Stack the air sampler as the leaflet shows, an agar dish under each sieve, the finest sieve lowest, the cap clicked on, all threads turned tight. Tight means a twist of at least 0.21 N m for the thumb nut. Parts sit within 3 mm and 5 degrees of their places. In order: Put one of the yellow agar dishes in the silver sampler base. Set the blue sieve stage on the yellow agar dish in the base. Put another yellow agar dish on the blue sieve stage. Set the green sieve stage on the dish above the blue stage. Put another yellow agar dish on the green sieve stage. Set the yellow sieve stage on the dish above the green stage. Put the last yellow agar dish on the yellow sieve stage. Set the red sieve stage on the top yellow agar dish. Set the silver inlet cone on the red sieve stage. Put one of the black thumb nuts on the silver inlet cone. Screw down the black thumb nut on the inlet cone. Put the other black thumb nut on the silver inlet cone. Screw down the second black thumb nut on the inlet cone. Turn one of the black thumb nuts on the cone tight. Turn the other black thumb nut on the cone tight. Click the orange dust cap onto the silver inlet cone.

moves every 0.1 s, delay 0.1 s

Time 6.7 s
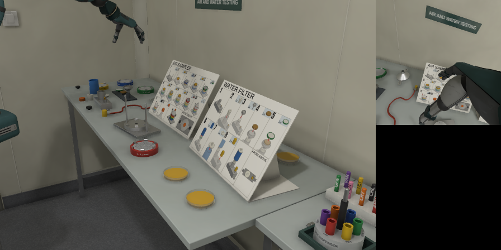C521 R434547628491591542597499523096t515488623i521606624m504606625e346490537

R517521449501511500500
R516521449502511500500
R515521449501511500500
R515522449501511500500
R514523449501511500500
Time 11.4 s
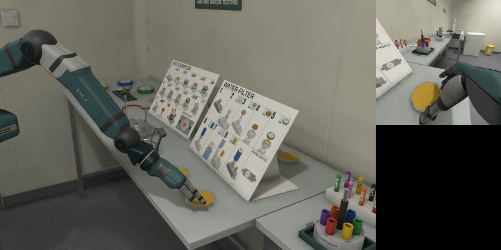C521 R502632457556577531548500413073t515488623i516605624m505547591e395534488

Rm500497492
Rm500500495
hold
hold
R509501504500499500500
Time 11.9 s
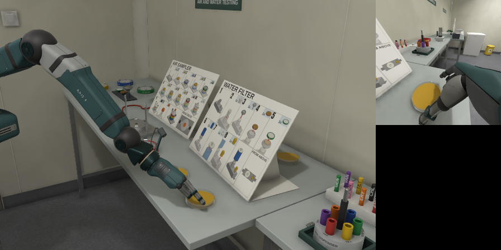C521 R502632457556577531548500413072t515488623i515605624m506544575e395534488

R517503508500498500500
R516507508
R509510504500499500500
R503512502
R501512501
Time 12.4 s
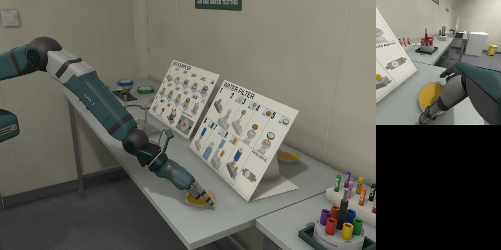C521 R508635460555577532550500414072t515488623i515605624m506544575e398541489

hold
R500502500
hold
Rt500505502i500490502
hold
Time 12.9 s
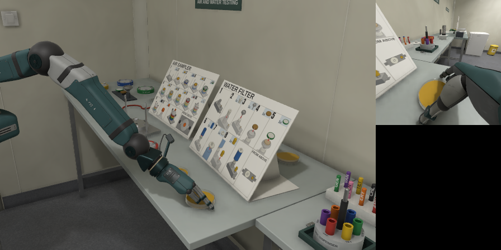C521 R508638460555577532551500414070t515489623i515603624m506544575e399542488

Rt500504501i500492501
Rt500506500i500495500
Ri500496500
Rt500505500i500495500
Rt500502501i500496501m500500499
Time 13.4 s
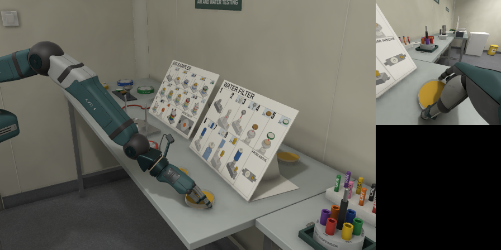C521 R508638460555577532551500414058t515495624i515593625m506544575e399542488

Rt500507502i500493501m500500497
Rt500511502i500490501
Rm500500497
Ri500490501m500500497
Rm500500497
Rm500500497
Rm500500497
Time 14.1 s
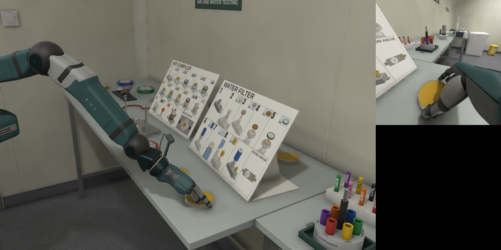C521 R508638460555577532551500414057t515496625i515592626m506544568e399542488

hold
R500494500m500500497
R500484500
R495475507500499500500m500500497
R488472519500498500500
R480477531500496500500
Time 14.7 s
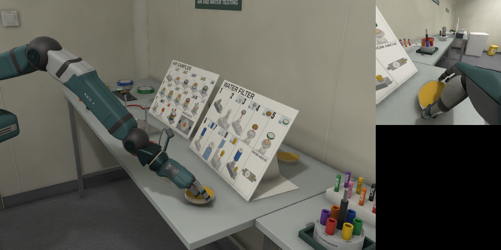C521 R506630462555577533551500414057t515496625i515592626m506544564e396533491

R474485540500495500500
R470491544500495500500
R468495545500494501500
R466498544500494501500
R465499543500494500500
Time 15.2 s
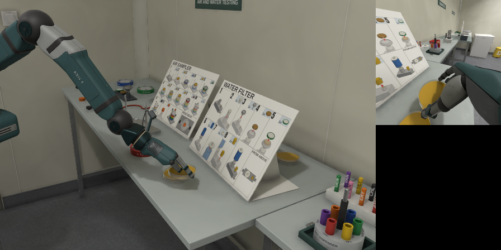C521 R491624483552577537559499419057t515496625i515592626m506544563e389518499

R464500543501494500500
R462500541501494501500
R461500540501494501500
R461499540500494500500
R462499541500493500500
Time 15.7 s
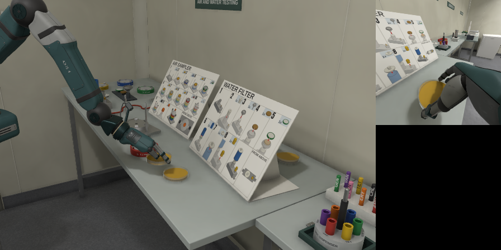C521 R471624503548577542566500425057t515496625i515592626m506544563e382508507

R463499542500492501500
R465499544501492501500
R467499546501491500500
R470499548500489500500
R474499551500488500500
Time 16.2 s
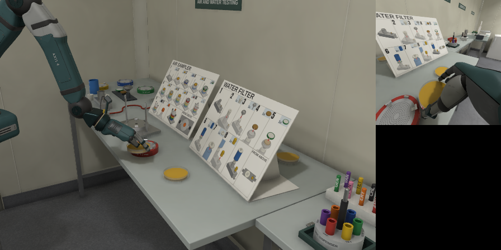C521 R452623525541577549577500436057t515496625i515592626m506544563e376502516

R478499553501488500500
R482498554501488500500
R486498555500487501500
R489499556500487501500
R491499556501488500500
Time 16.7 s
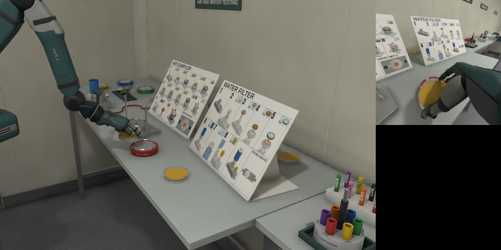C521 R442622552529577556589500454057t515496625i515592626m506544563e372500528

R493498553501488500500
R494498547500490500500
R495499540500491500500
R496499532501493500500
R497499525501495500500
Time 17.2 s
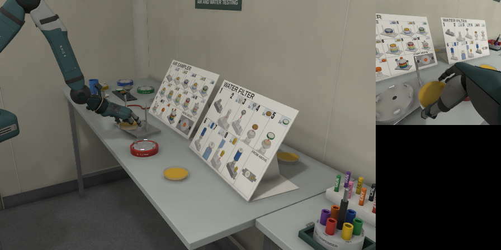C521 R438622575519577561596500471057t515496625i515592626m506544563e371501537

R498499517
R499500510500498500500
R499500506
hold
hold
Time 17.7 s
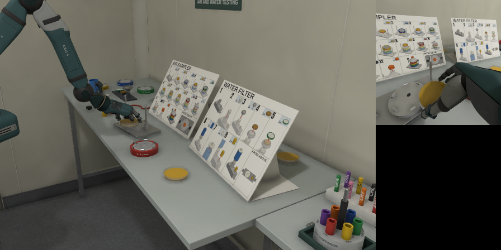C521 R438622582516577562597500475057t515496625i515592626m506544563e370502539

R500499501500500500500
hold
hold
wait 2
R500483500
R501465502
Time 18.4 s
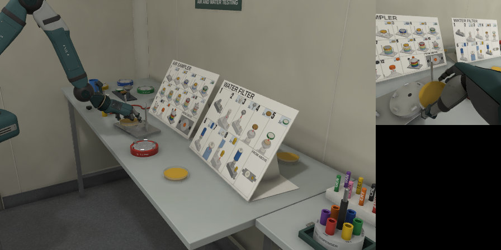C521 R438619582516577562597500475057t515496625i515592626m506544563e368500538

R501453506500499500500
R503451513500498500500
R506461526500496500500
R507476537500494500500
R507503540500493500500
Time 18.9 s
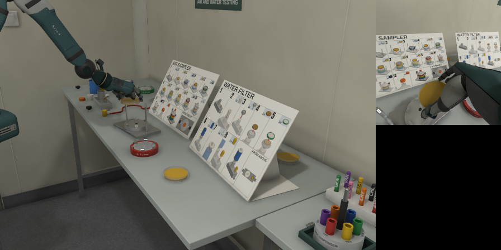C521 R440598592512577563598500481057t515496625i515592626m506544563e356492534

R505528535500494500500
R503543524
R501547514500498500500
R500543506
R500536502
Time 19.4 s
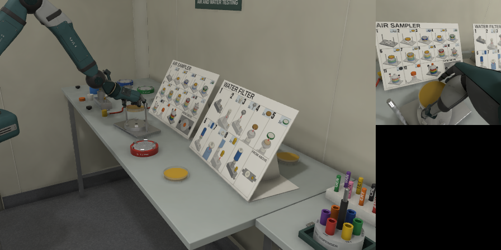C521 R442618603508577563599500487057t515496625i515592626m506544563e370504546

R499529500
R499522500
R500517500
R500513500
R500508499
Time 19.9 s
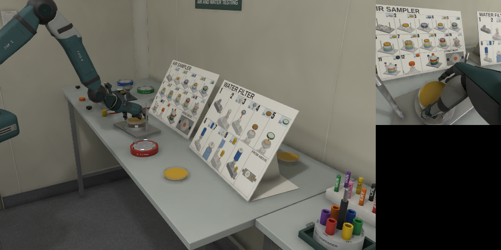C521 R441629604508577564599500487057t515496625i515592626m506544563e376512550

Rt500508501i501492500m500501499
Rt500503500i500497500m500501500
R500500500t500499500i500501500m500499500
Rt500497500i500503500m500499501
Rt500495500i500505501
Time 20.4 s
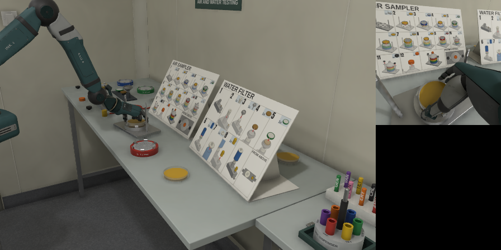C521 R442630603508577564599500487060t515494624i515595625m506544563e376512550

Rt500493498i500511498m500500505
Rt500495499m500500506
Rm500499507
Ri501502500m500500506
hold
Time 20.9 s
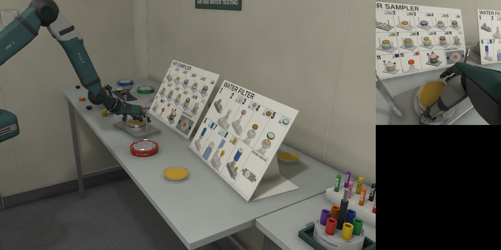C521 R442630603508577564599500487072t515488623i515606624m506543572e376512550

hold
Rm500500501
Rm500500501
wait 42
R499483500
R496467500500499500500
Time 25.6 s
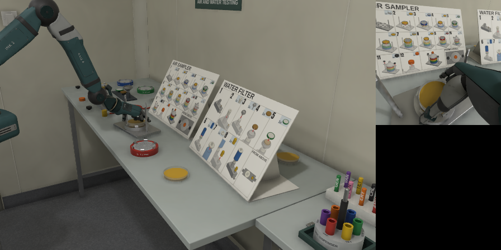C521 R442628604508577564599500487071t515488623i516604624m506543574e375511549

R480464502497495499500
R464472504493490498500
R454481504491487497500
R449490503490485497500
R448495504491484496500
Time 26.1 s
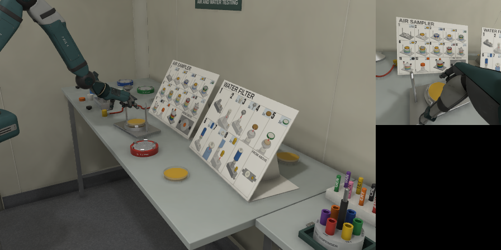C521 R423615604501584555600495505071t515488623i516604624m506543574e360497544

R450497508491484496500
R459498519491483497500
R470498532492483497500
R482498544492483497500
R490499550492483496500
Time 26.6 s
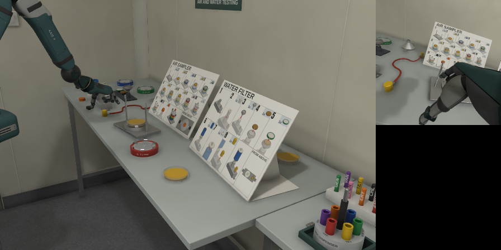C521 R405613615493591540593492536071t515488623i516604624m506543574e352495546

R494499553492483496500
R497498555492484495500
R499498556493484495500
R499498556493484494500
R499499556493484494500
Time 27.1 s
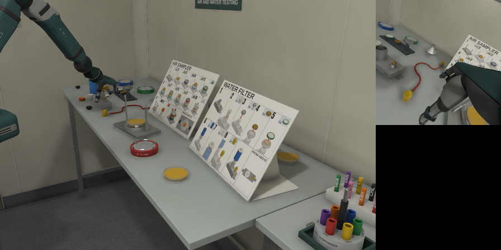C521 R404613643492597524577491563071t515488623i516604624m506543574e353502559

R498499556493484494500
R498499556493485494500
R498499555494485494500
R497499552494486494500
R497499547495487495500
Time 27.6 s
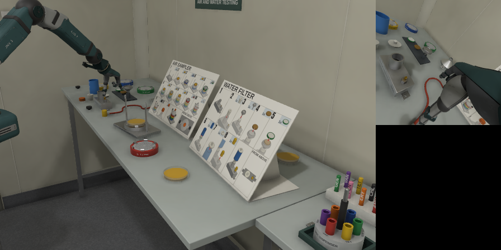C521 R403612671497600508556495583071t515488623i516604624m506543574e355516574

R497499540496490496500
R497500532497492496500
R498500518499495498500
R499500506500498499500
hold
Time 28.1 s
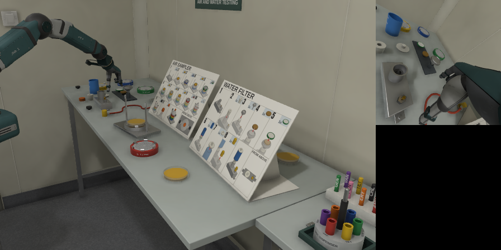C521 R403612684502600503545497589071t515488623i516604624m506543574e356527582

hold
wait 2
B500500501
B504500507
B510500519
B516500532
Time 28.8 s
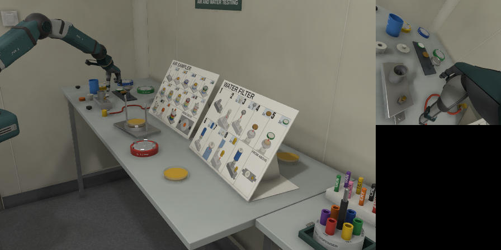C521 R400612686502600504543496590071t515488623i516604624m506543574e354527585

R499501502 B522501543
B528501553
R499500501 B532502560
R500501501 B535502568
R499500500 B538502574
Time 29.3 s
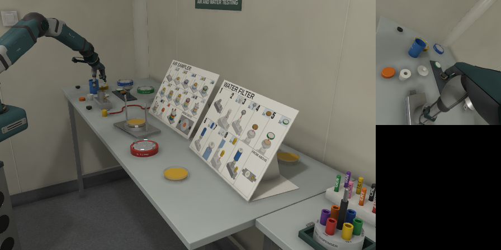C521 R367612712501600504525496597071t515488623i516604624m506543574e341527605

R499500500 B539503577
B540503578
B539503576
B537502571
B533502566
